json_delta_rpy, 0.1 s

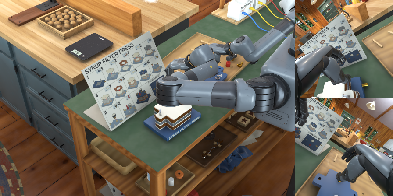R 519 -231 124, 34 10 -94, 94 -9 33, 49, tips 17 14 124, 26 79 125, 6 79 125, -13 40 66. L 546 -21 156, 9 -4 -99, -99 -9 -9, 47, tips 17 -15 123, 26 -79 124, 6 -79 124, -13 -40 67. Base. Camera -220 1238 1294, 46 -61 -65, -81 -58 -3

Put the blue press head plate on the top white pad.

{"right": {"position": {"x": -3.0, "y": -15.4, "z": -6.0}, "rotation": {"roll": 0.1, "pitch": 2.8, "yaw": 0.3}}, "left": {"position": {"x": -5.4, "y": -21.2, "z": -8.8}, "rotation": {"roll": -0.6, "pitch": 0.6, "yaw": -1.3}, "grip": 0.50}}
